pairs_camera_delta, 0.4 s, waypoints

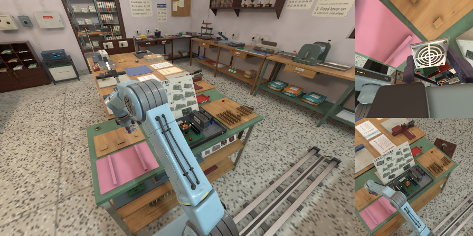R -263 71 774, 10 75 66, 4 -66 75, 61. Base. Camera 667, 0 -79 -62

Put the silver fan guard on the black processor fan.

position x=+134 y=-27 z=+34 rotation rx=+0.4 ry=+18.8 rz=+19.3 grip=-9 | base forward=+0 left=+0 turn_left=+0.0
